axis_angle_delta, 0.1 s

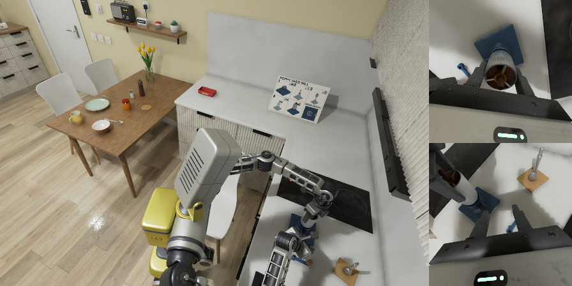R 544 40 128, 66 35 -66, 47 -88 0, 50. L 582 170 129, 0 0 -100, 81 59 0, 58. Base. Camera 143 -414 1058, -6 74 -68, 99 13 6

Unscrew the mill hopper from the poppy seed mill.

left position: 0.0 0.0 0.0; gripper: 6.9
base: 0.0 0.0 0.0
